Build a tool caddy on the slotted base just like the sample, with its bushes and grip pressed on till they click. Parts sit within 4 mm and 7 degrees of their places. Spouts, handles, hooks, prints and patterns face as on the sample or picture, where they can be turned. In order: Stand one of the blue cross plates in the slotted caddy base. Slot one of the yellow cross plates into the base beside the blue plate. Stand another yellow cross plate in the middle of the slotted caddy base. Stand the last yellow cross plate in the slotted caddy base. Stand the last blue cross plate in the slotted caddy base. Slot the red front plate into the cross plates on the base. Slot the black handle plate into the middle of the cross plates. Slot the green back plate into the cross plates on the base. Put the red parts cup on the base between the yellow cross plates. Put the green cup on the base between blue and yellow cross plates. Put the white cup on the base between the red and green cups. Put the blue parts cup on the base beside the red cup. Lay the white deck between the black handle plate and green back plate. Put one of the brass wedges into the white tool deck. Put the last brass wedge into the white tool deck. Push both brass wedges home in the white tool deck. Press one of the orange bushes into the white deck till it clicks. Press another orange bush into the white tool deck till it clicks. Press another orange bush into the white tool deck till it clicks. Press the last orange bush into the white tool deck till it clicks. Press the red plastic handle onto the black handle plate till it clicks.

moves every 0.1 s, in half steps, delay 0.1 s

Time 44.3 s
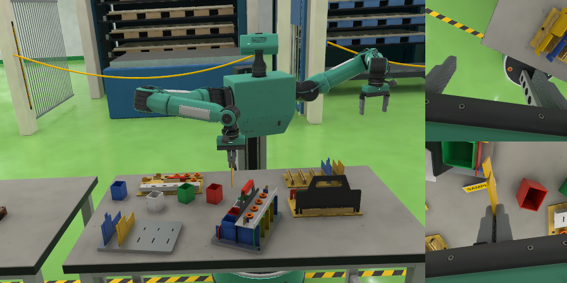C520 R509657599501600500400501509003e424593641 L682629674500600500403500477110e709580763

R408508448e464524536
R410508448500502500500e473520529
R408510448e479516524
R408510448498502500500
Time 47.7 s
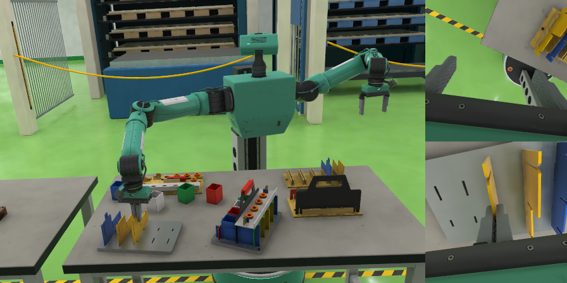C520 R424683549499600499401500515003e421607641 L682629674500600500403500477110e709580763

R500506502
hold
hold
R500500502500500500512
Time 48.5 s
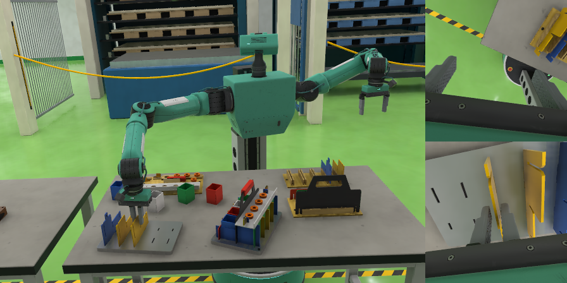C520 R424685549499600499401500515015e421608641 L682629674500600500403500477110e709580763

hold
hold
hold
R498498504
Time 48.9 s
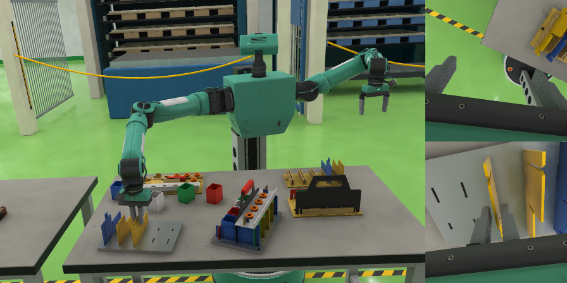C520 R424685549499600499401500515015e421608641 L682629674500600500403500477110e709580763

hold
hold
hold
E501500
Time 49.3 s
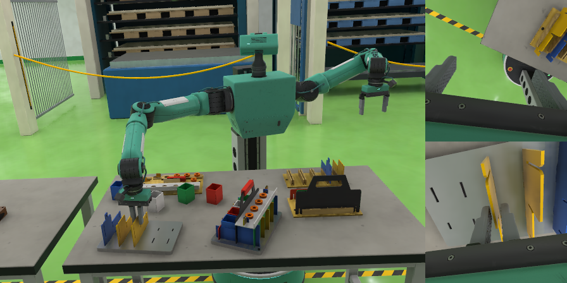C520 R424685549499600499401500515015e421608641 L682629674500600500403500477110e709580763

E514500
E535500
E551500
E546500
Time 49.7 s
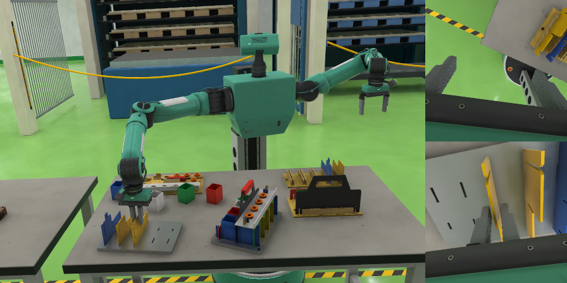C520 R424685549499600499401500515015e421608641 L682629674500600500403500477110e709580763

hold
hold
hold
hold
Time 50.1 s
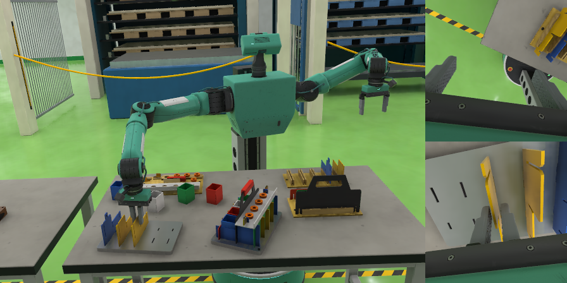C520 R424685549499600499401500515015e421608641 L682629674500600500403500477110e709580763

hold
hold
hold
R500476502
R502452502e500480504
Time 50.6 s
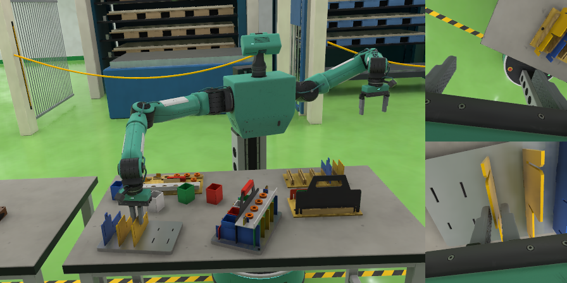C520 R424684549499600499401499515015e421607641 L682629674500600500403500477110e709580763

R513440507e497472508
R528440517e490480515
R553444528e486484521
R577450536e486484523
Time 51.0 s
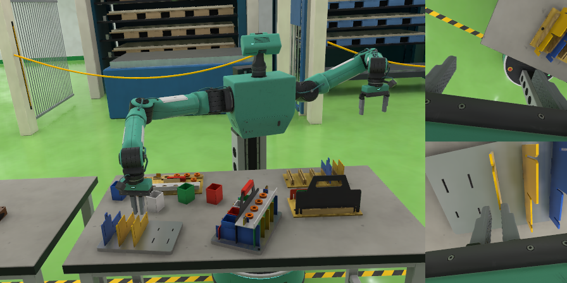C520 R430670552499600498401500515015e418602645 L682629674500600500403500477110e709579763

R588458544500498500500e488486519
R592466546
R594476546
R596480546502498500500
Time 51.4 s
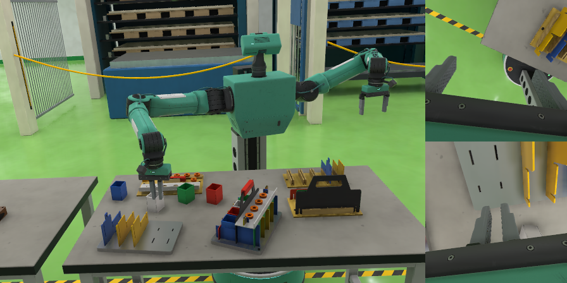C520 R448664561499600498401500514015e416600650 L682629674500600500403500477110e709579763

R596484546
R598486547500498498500e511486487
R598488547500498498500e514482485
R598488547500498500509e518484480
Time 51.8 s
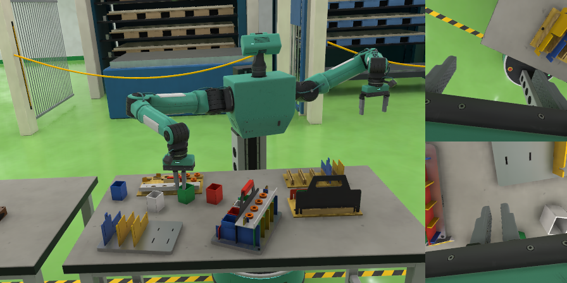C520 R469660570499600498401499513015e417597648 L682629674500600500403500477110e709579763

R596490546e523486474
R596492546500498498500e527484471
R596494546e532482467
R596494546502498500500e536480464
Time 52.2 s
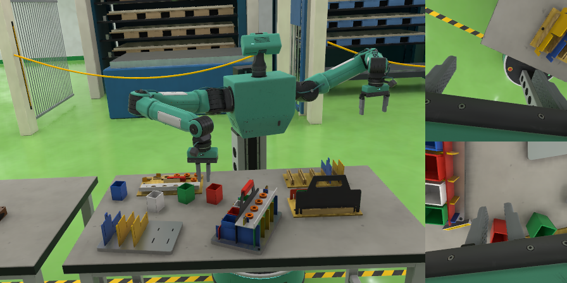C520 R491659580499600498401500512024e422594642 L682629674500600500403500477110e709579763

R596496546e542480460
R596496546500498500500e547480459
R596496546e553480457
R596498546500498498500e559478456
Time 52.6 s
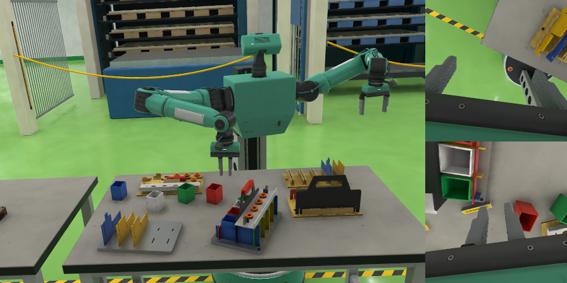C520 R513658590499600498401499510024e433589633 L682629674500600500403500477110e709579763

R596500546
R596498546
R594500546500498500500
R594500546e583480459
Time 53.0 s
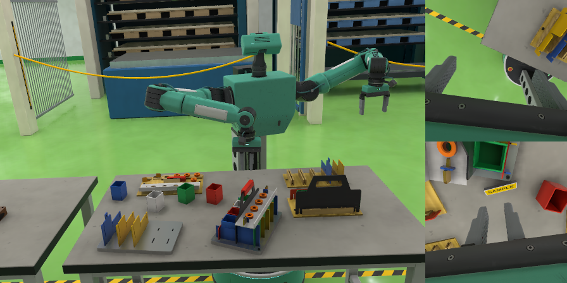C520 R535658600499600499400499510024e448585623 L682629674500600500403500477110e709579763

R594502546500498498500e586482463
R596502546500498498500e590486465
R594502544e598492468
R594502544500498500500e597494472
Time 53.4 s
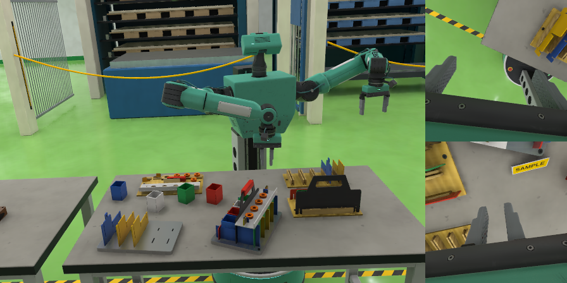C520 R556659611499600499400499508024e469581616 L682629674500600500403500477110e709579763

R594504546e599494478
R594504546500498498500e602494485
R594504546
R594504544
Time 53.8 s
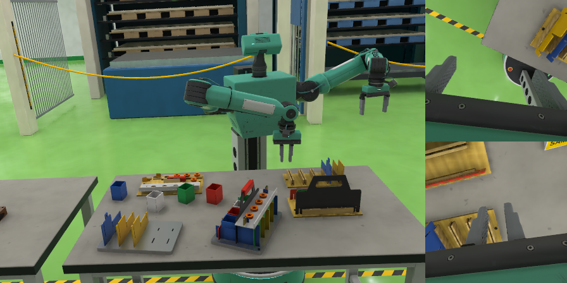C520 R578660621499600499400499507024e492580612 L682629674500600500403500477110e709579763

R592506544500498500500
R594506544
R594508546498498498500
R594510546
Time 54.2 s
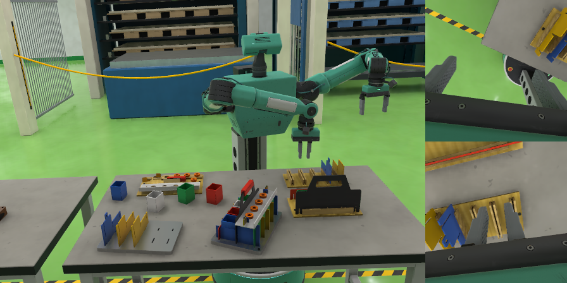C520 R600662630499600499400499506024e515581613 L682629674500600500403500477110e709579763

R594510544500498498500
R594510546
R592512546
R590514544500498498500
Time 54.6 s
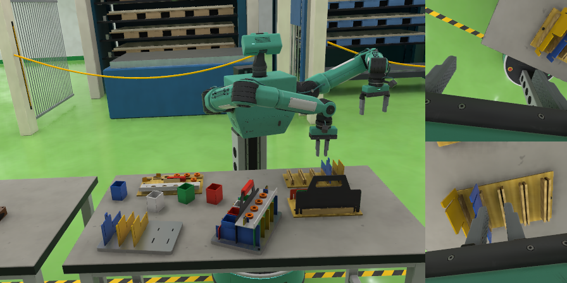C520 R624665642499600499400499504024e537585619 L682629674500600500403500477110e709579763

R580516539
R567516533
R546516523
R527514513498498500500
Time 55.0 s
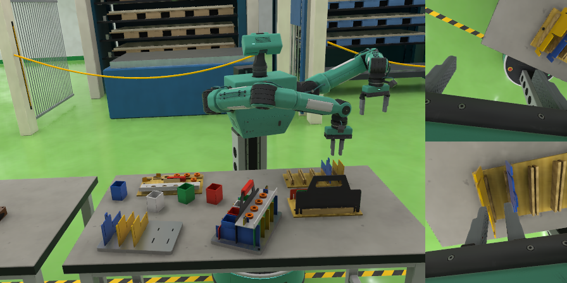C520 R638669649499600500400499503024e552590626 L682629674500600500403500477110e709579763

R510508505
R500502502
hold
hold
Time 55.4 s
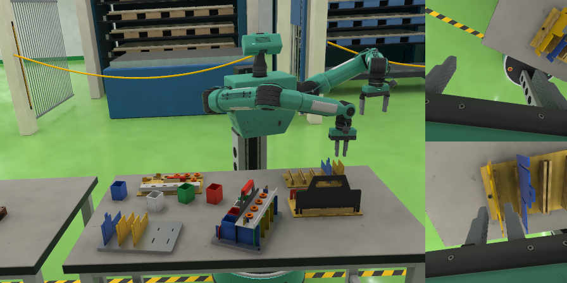C520 R641670650499600499400499503024e554591627 L682629674500600500403500477110e709579763

hold
hold
R494498501
hold
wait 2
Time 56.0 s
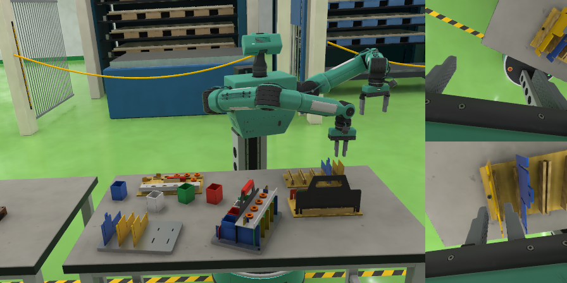C520 R640670649499600499400499503024e553591627 L682629674500600500403500477110e709579763

R501516510502500498500
R502532516502500496500
R501540512
R499540506500500498500
